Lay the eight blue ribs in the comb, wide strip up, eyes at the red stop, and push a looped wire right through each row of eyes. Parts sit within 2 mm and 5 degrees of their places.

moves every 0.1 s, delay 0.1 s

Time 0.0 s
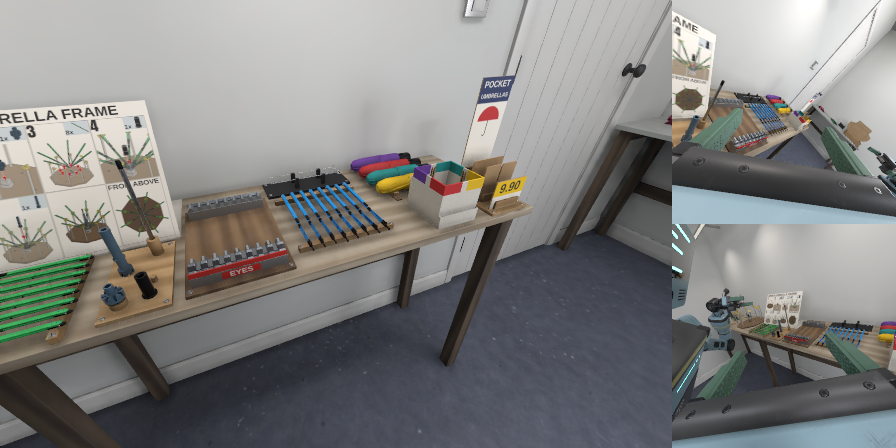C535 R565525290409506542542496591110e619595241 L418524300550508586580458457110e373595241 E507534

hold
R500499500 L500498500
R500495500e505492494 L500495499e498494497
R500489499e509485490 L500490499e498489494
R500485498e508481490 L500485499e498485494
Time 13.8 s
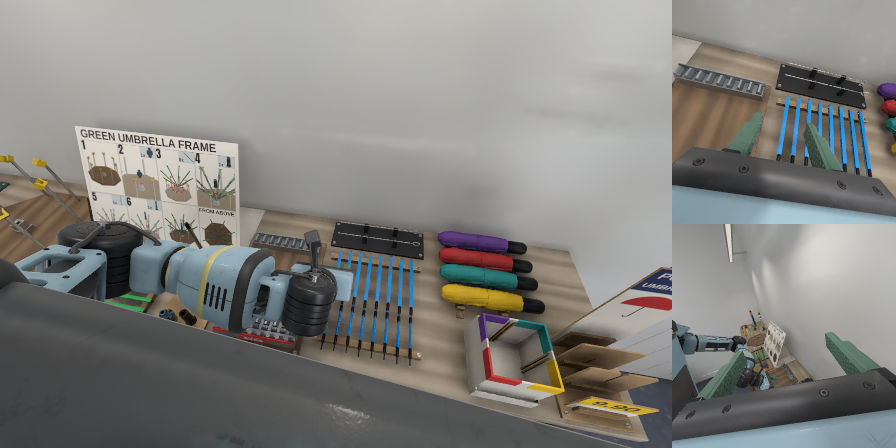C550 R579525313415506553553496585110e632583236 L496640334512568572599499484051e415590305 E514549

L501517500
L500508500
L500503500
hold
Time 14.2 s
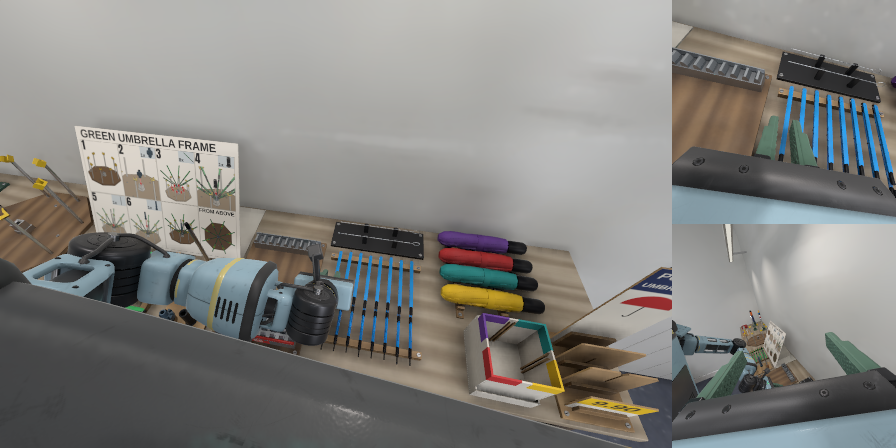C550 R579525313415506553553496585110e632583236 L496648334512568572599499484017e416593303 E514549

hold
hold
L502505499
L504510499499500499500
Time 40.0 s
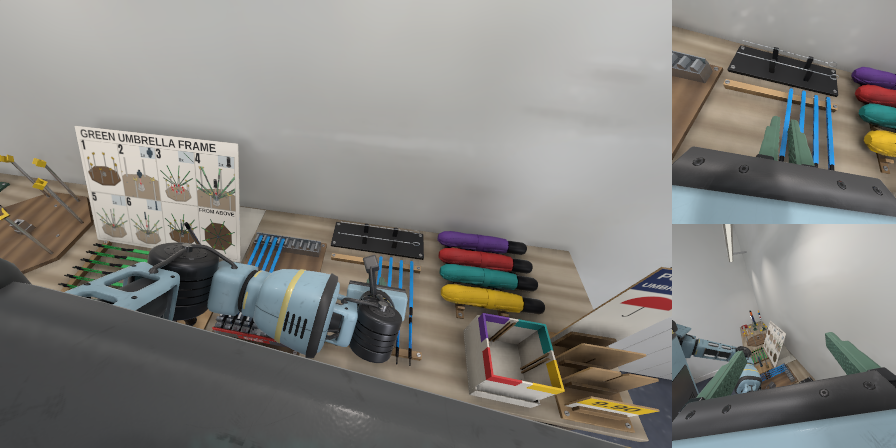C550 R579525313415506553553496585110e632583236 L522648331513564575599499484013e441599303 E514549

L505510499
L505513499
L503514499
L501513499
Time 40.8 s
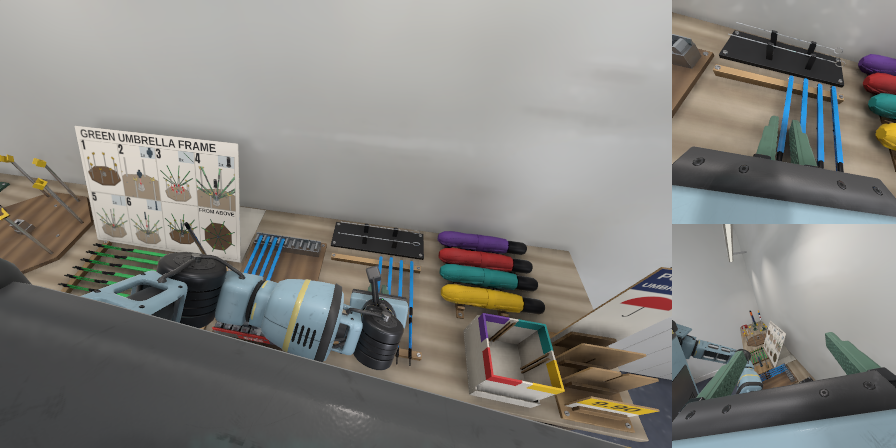C550 R579525313415506553553496585110e632583236 L524656331513564575599499484017e443602300 E514549

hold
L500500500500500500483
hold
hold
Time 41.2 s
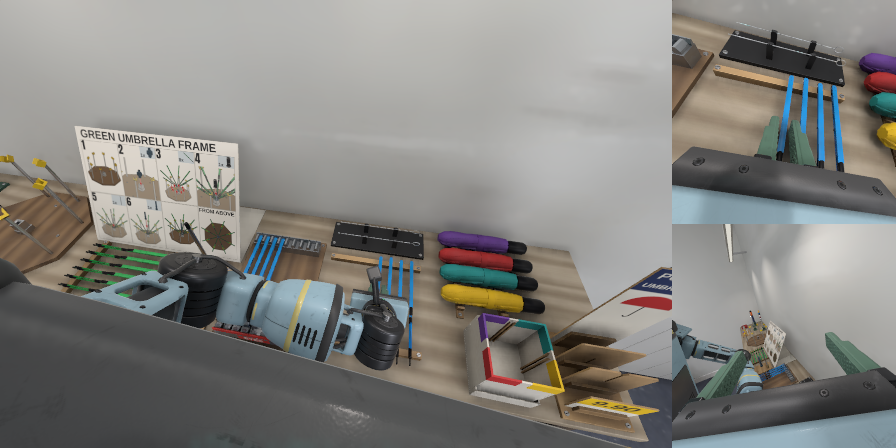C550 R579525313415506553553496585110e632583236 L524656331512564575599500484009e444602300 E514549

hold
L500498500
L500488500
L497478501
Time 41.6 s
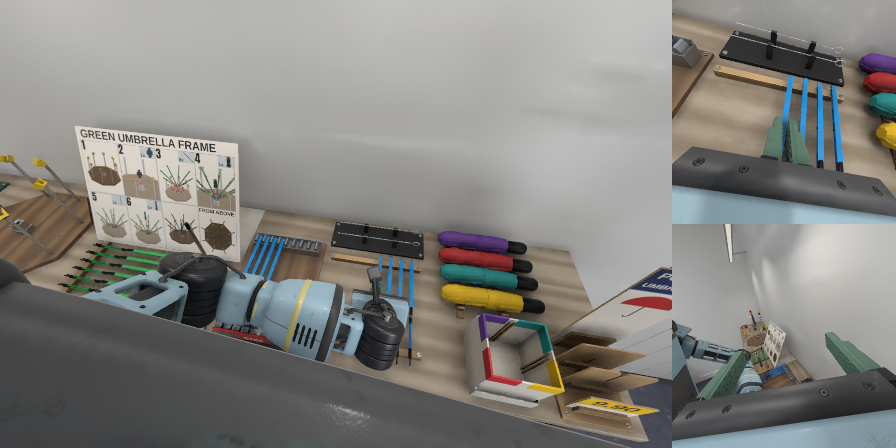C550 R579525313415506553553496585110e632583236 L524655330512564575599500484007e443602300 E514549

L485473503
L470475505
L456484508
L448495510e449486504
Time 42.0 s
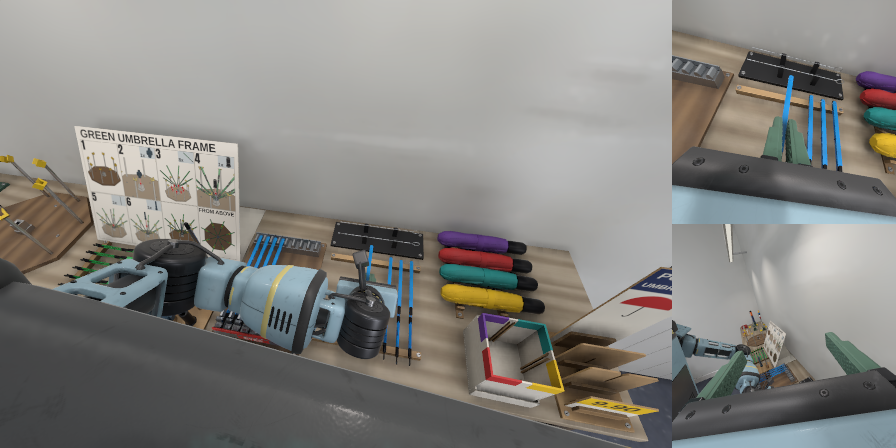C550 R579525313415506553553496585110e631583236 L514644332513564575599500484007e436598304 E514549

L446500510e447485500
L445500510e446484495
L446500510e447483491
L446500510e449480488
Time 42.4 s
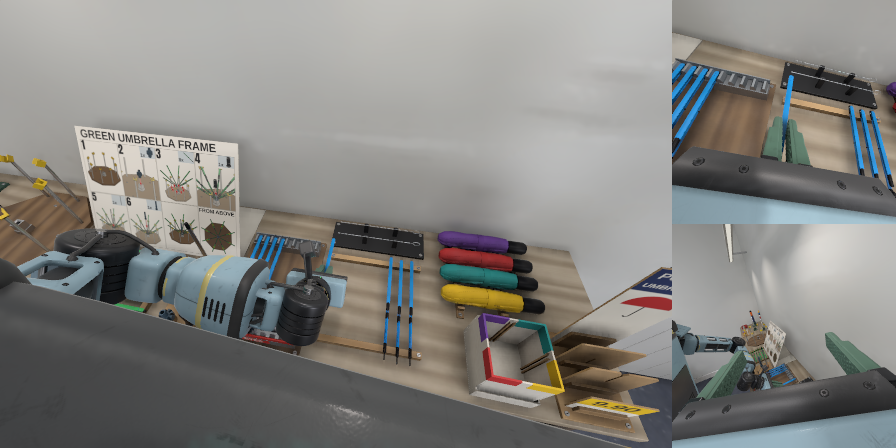C550 R579525313415506553553496585110e632583236 L490644336513564575599499484007e412591303 E514549

L448501509e453479485
L452501509e458480483
L466505506e472487487
L481509503
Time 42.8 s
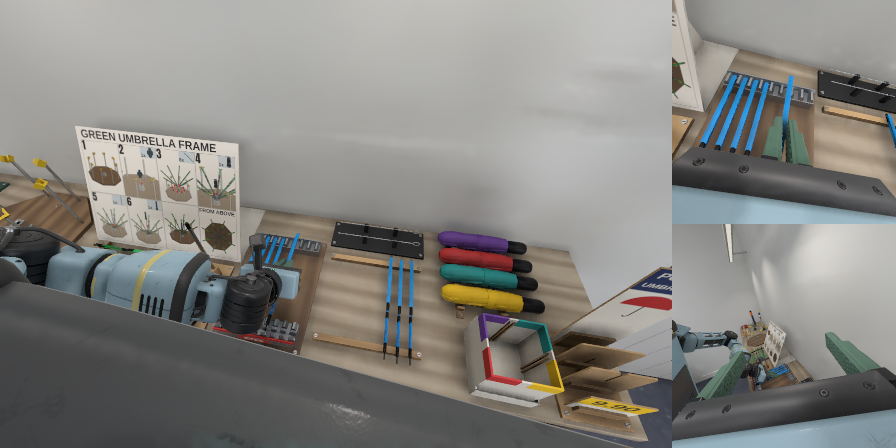C550 R579525313415506553553496585110e632583236 L469644339512564575599499484007e392583296 E514549

L492507502
hold
hold
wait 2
L500505499
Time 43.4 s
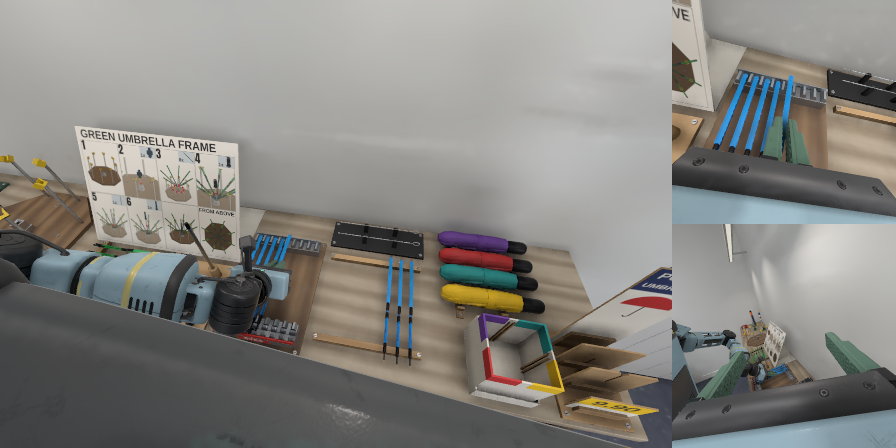C550 R579525313415506553553496585110e632583236 L465646340512564575599499484007e388581294 E514549

L500511499500500499500
L499513499
L499511499
L500506500
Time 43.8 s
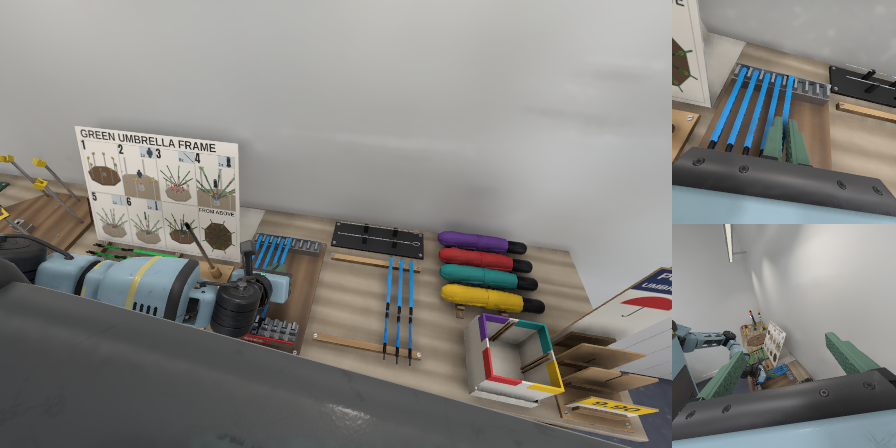C550 R579525313415506553553496585110e632583236 L465650339513564575599499485007e388583293 E514549

hold
hold
hold
L500501500499500500510
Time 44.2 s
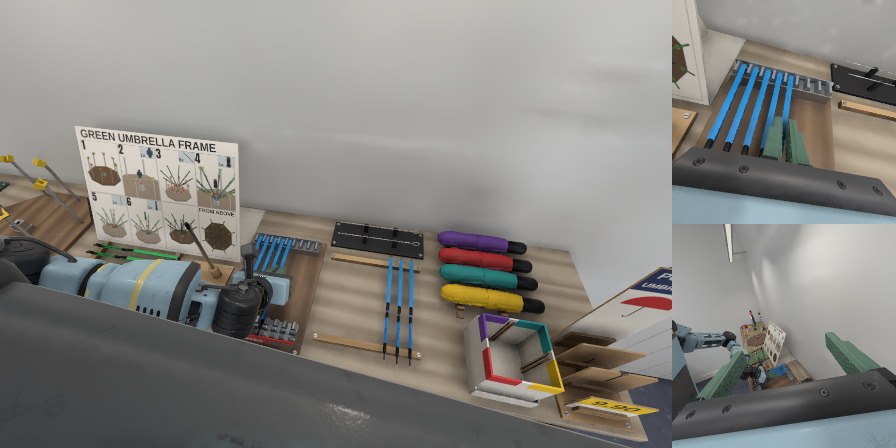C550 R579525313415506553553496585110e632583236 L465651339513564576599498484007e389584293 E514549

L501499500499500500506
L501491500
L503482500
L517481497
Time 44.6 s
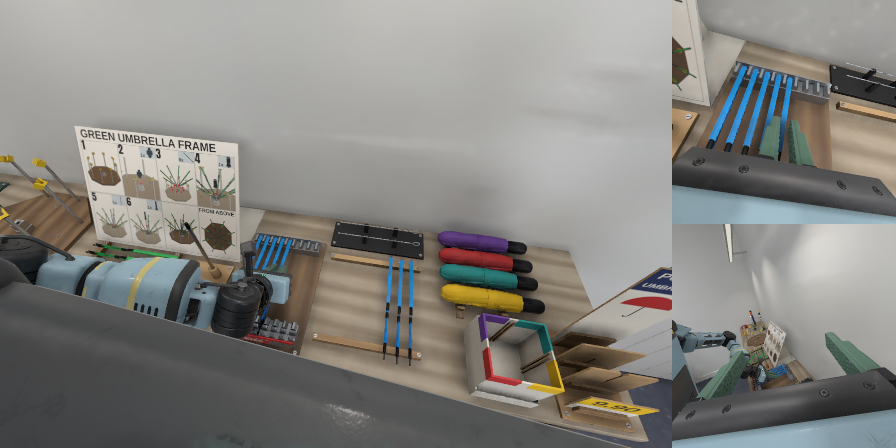C550 R579525313415506553553496585110e632583236 L465649339513564575599498485013e388583293 E514549

L533485495
L544492493501500500500
L548497493e544517517
L549500492
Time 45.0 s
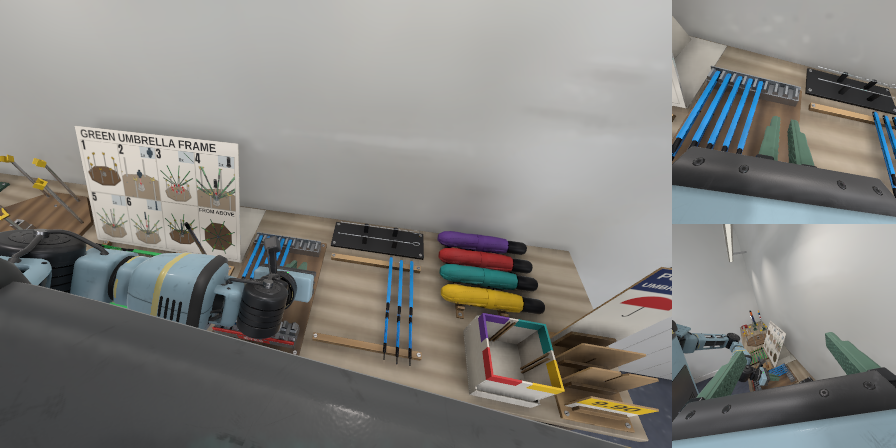C550 R579525313415506553553496585110e632583236 L481644337513564576599498484013e397586298 E514549

L549500492
L549500491
L549499492
L550500492
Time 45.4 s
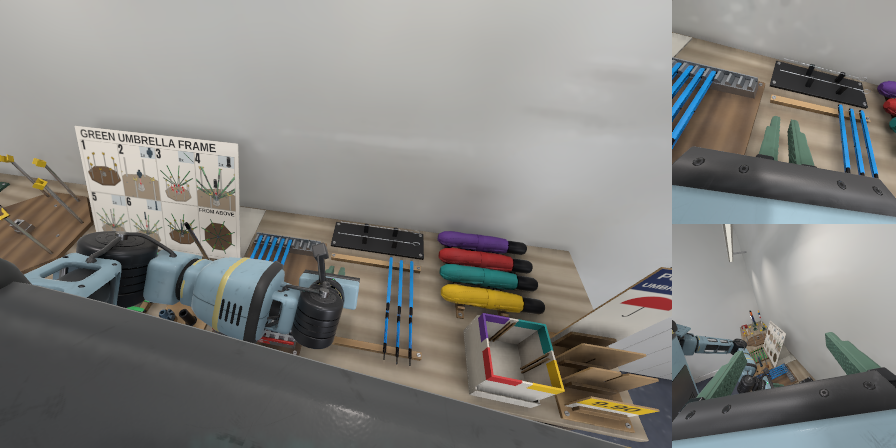C550 R579525313415506553553496585110e632583236 L503644334513564576599499484013e418593304 E514549

L548501491
L546501491501500500500
L540503493
L526508496500500500500
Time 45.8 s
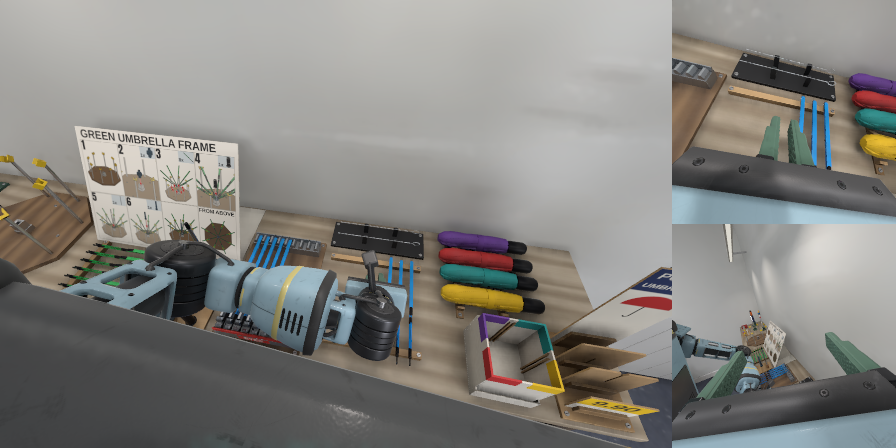C550 R579525313415506553553496585110e632583236 L521644331513563576599499484013e440598303 E514549

L512512498
L503509499
hold
hold
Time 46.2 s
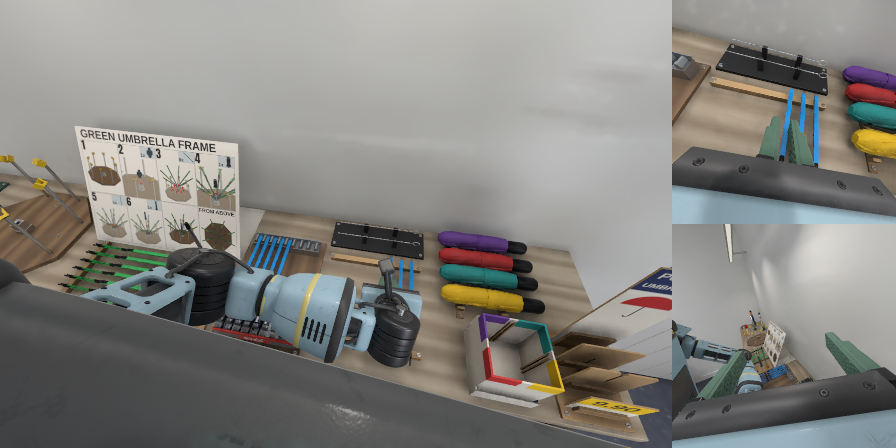C550 R579525313415506553553496585110e632583236 L528648330512563576599499485013e447600301 E514549

hold
hold
L502505500500500500504
L505510500
L505513499500501500500
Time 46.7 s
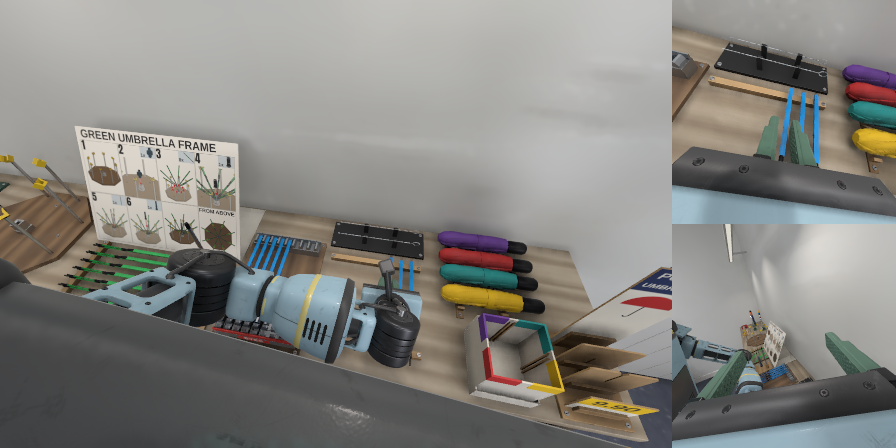C550 R579525313415506553553496585110e632583236 L529649330513563576599499485017e448600301 E514549

L503513499
L501512500
L500510500
L500506500
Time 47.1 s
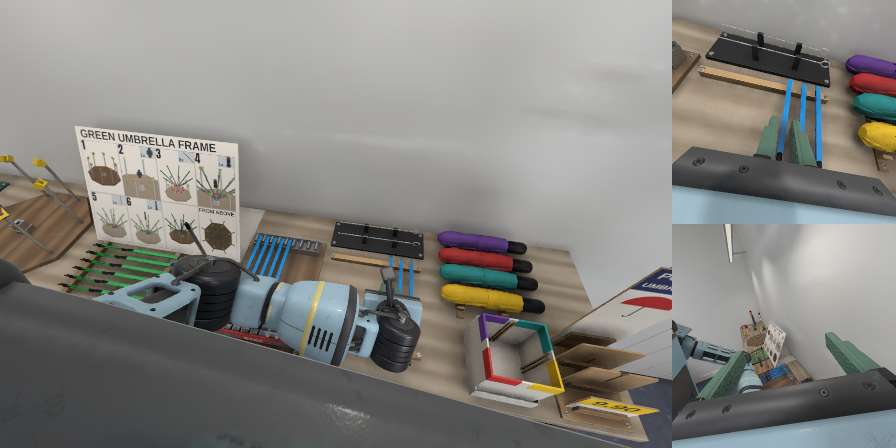C550 R579525313415506553553496585110e632583236 L530655330513563576599499484017e449602299 E514549

hold
hold
L500500500500500500483
hold
hold
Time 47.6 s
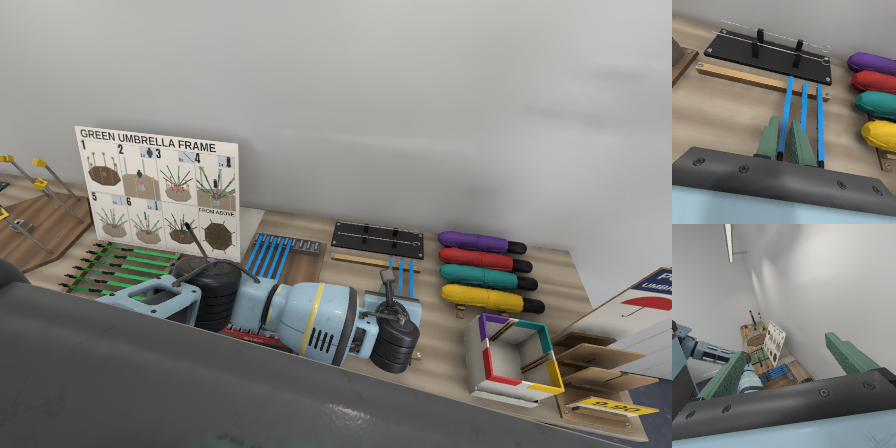C550 R579525313415506553553496585110e632583236 L530656330513563576599499484011e449603299 E514549

hold
L500498500
L500490500e500494505
L498481501
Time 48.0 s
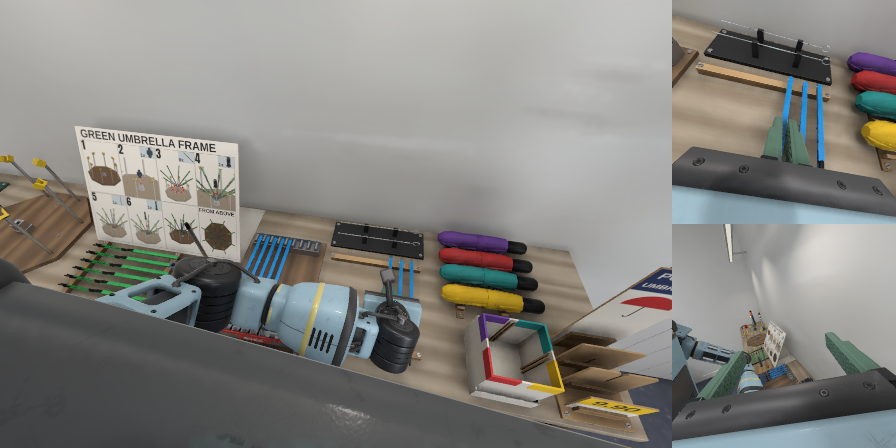C550 R579525313415506553553496585110e632583236 L530656330513563576599499484007e449603299 E514549

L490474502
L479473503
L466482506
L456494508
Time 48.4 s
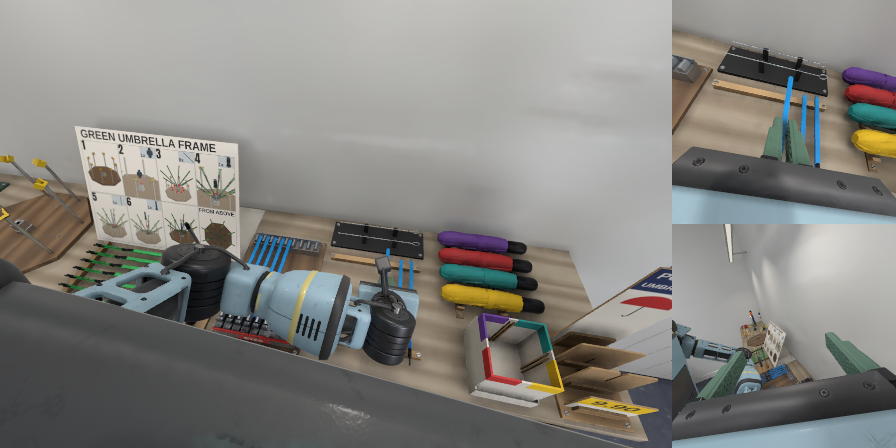C550 R579525313415506553553496585110e631583236 L526645331513563576599499484007e444598303 E514549

L452500509
L451500509
L451500508
L451501508
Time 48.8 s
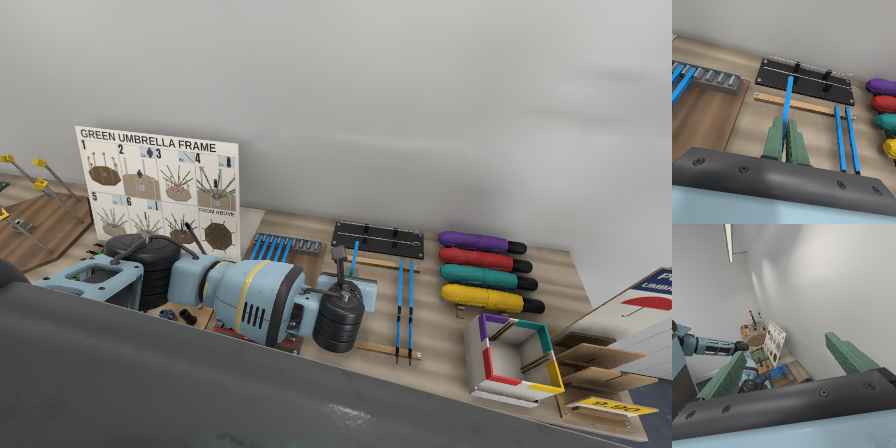C550 R579525313415506553553496585110e632583236 L505644334513563576599499484007e423595304 E514549

L451501508
L452500508e456481492
L454500508
L460501507
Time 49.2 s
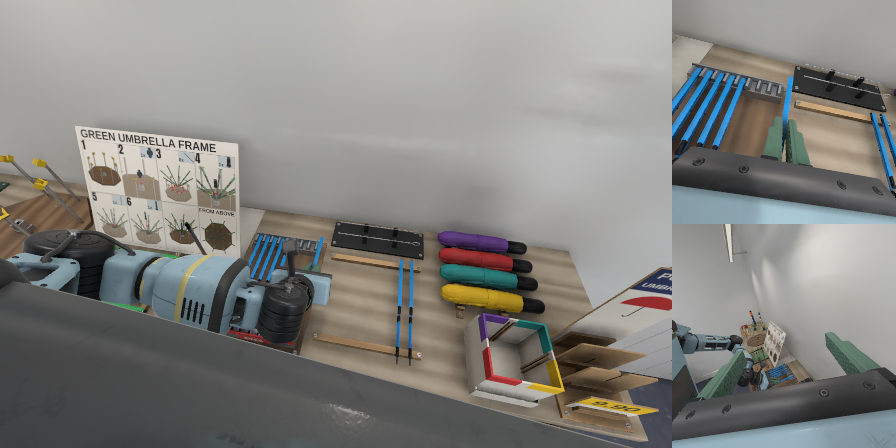C550 R579525313415506553553496585110e632583236 L483644337513563576599499484007e403588300 E514549

L472505505
L485509503
L494506501
hold
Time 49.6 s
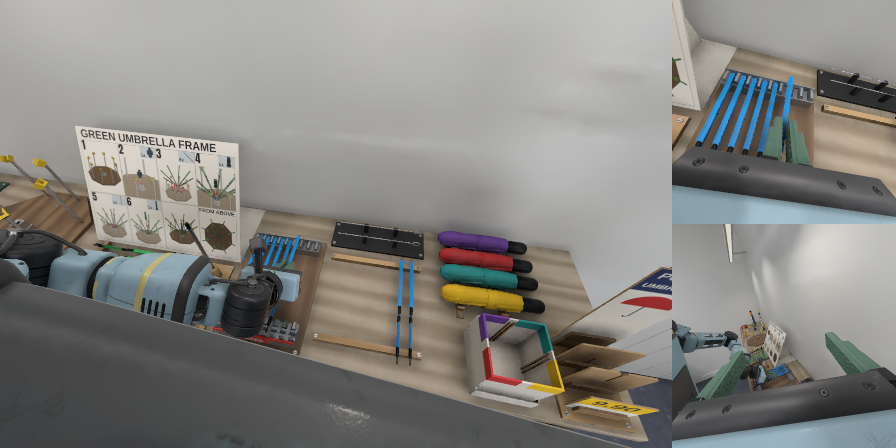C550 R579525313415506553553496585110e632583236 L471646339513563576599499484007e392583296 E514549

L500501500
hold
hold
hold
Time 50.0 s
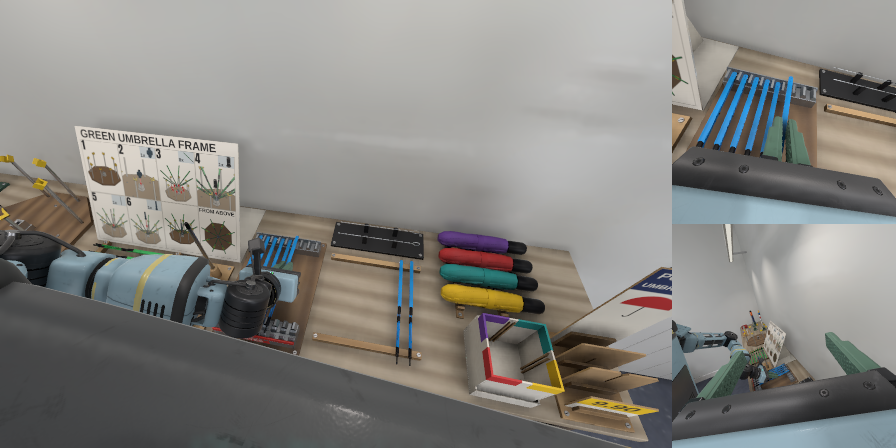C550 R579525313415506553553496585110e632583236 L470646339513563576599499484007e391583295 E514549

L501505500
L500511499500499500500
L500513499
L500511500
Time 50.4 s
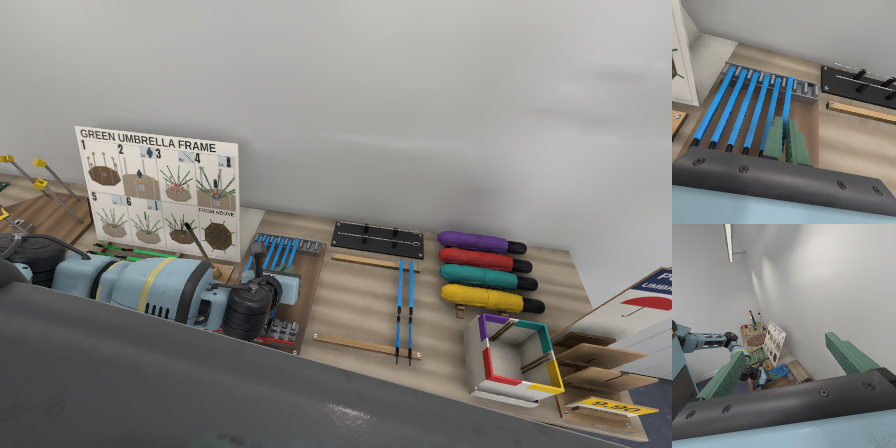C550 R579525313415506553553496585110e632583236 L470649338512563576599499485007e392585295 E514549

L500506500
hold
hold
L500501500499500500510
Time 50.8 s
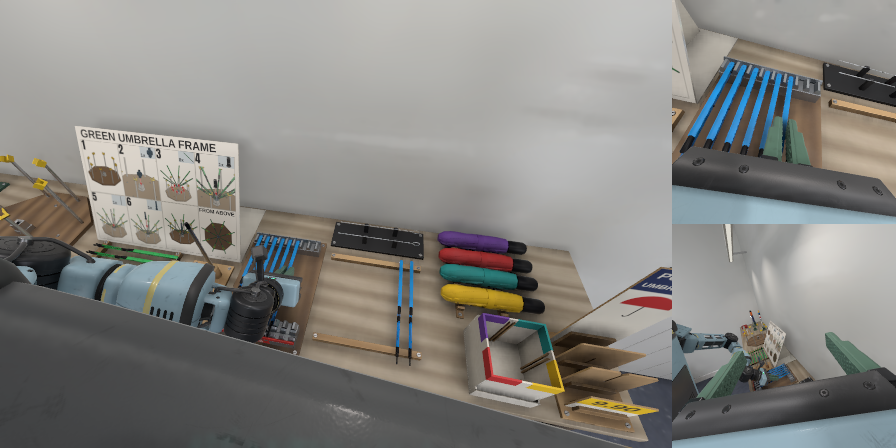C550 R579525313415506553553496585110e632583236 L470651339513563576599499485007e393586295 E514549

L501500500499500500506
L500491500
L503482500
L518481498
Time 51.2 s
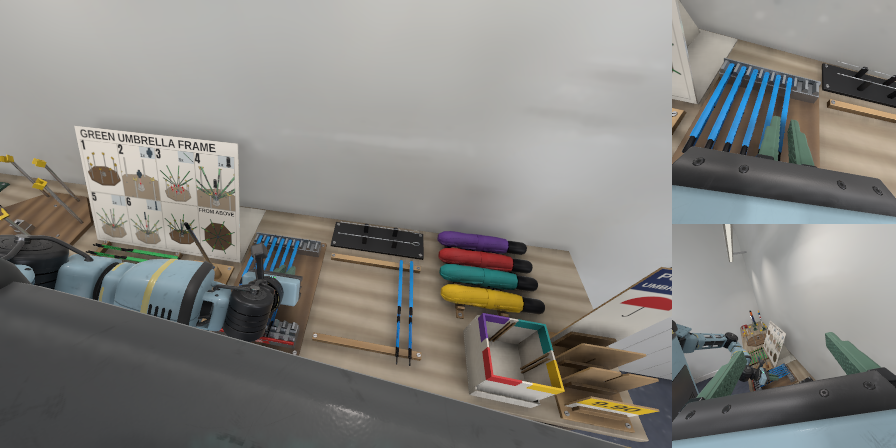C550 R579525313415506553553496585110e632583236 L470649338512564576599499485013e393586295 E514549

L534485495
L545492492e539513516
L549497491501500500500e546516514
L549500491e548517510
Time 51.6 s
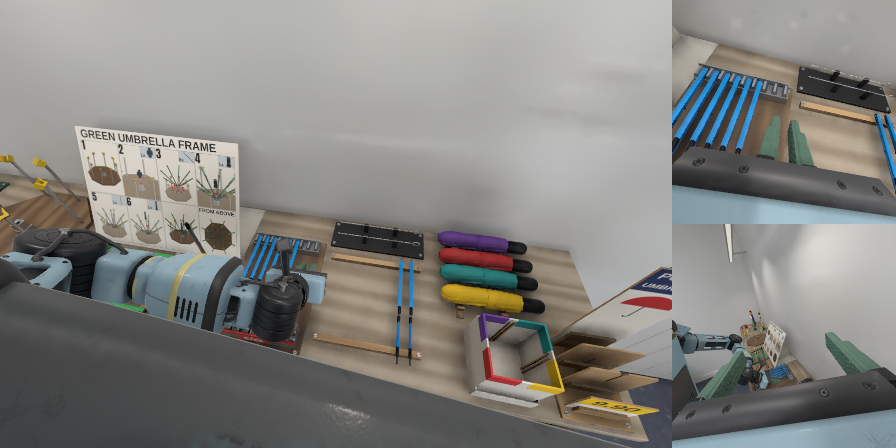C550 R579525313415506553553496585110e632583236 L486644336513564576599499484013e403588300 E514549

L549500490
L550500490
L550500491
L550500491
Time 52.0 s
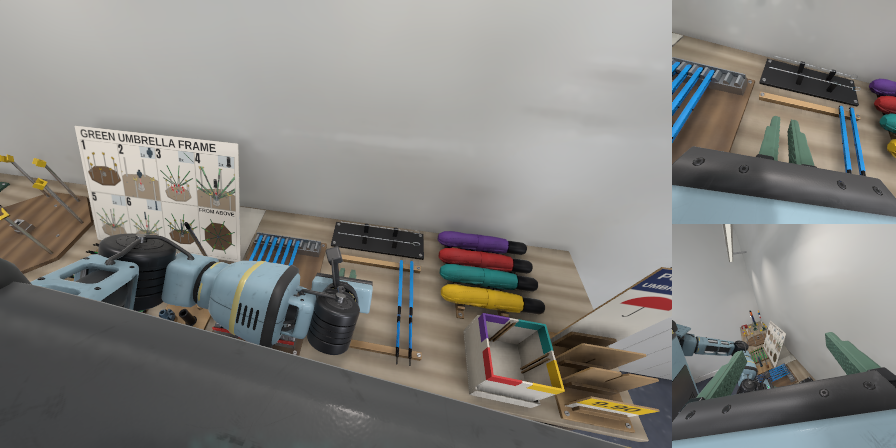C550 R579525313415506553553496585110e632583236 L508644333513563576599499485013e424595304 E514549

L549500491
L546501491
L541503492
L527508495
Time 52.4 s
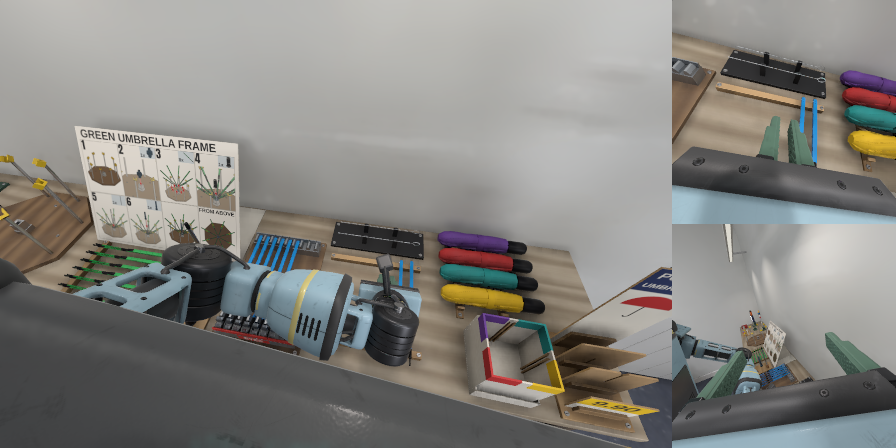C550 R579525313415506553553496585110e632583236 L530644329513563576599499485013e446599302 E514549

L513512497
L503509499
hold
hold
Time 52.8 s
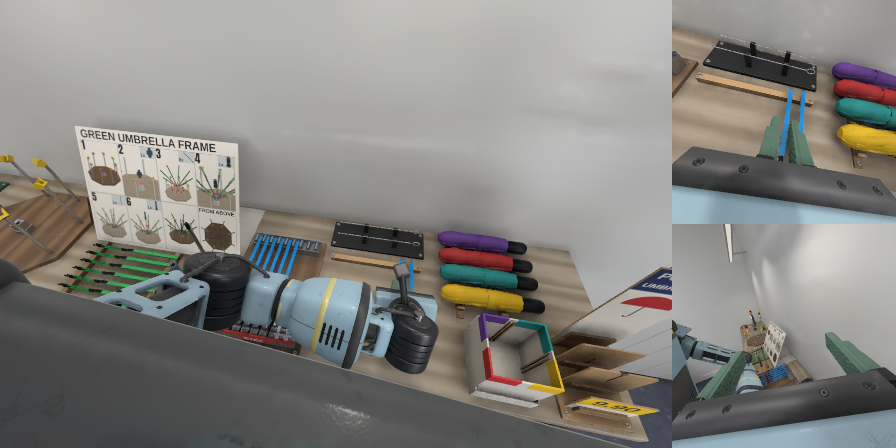C550 R579525313415506553553496585110e632583236 L535648328513563577599499485013e454601300 E514549

hold
hold
L503505500501500500504
L505510499
L504513499
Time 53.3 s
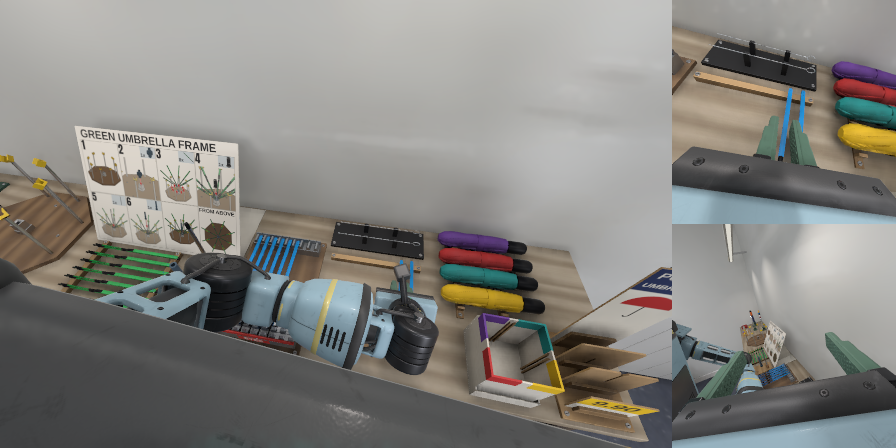C550 R579525313415506553553496585110e632583236 L536649328513563577599499484017e454601299 E514549

L503514500500501500500
L501513500
L500509500
L500505500
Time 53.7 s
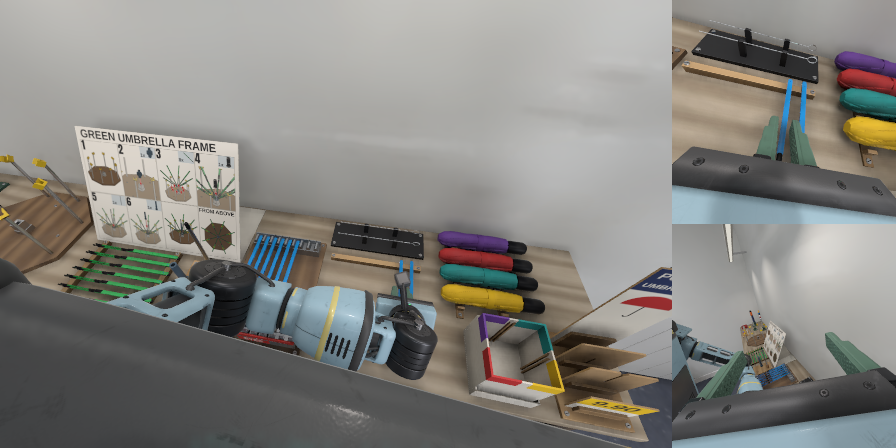C550 R579525313415506553553496585110e632583236 L536655328513563577599499484017e456603297 E514549

hold
hold
hold
L500500500500500500483
hold
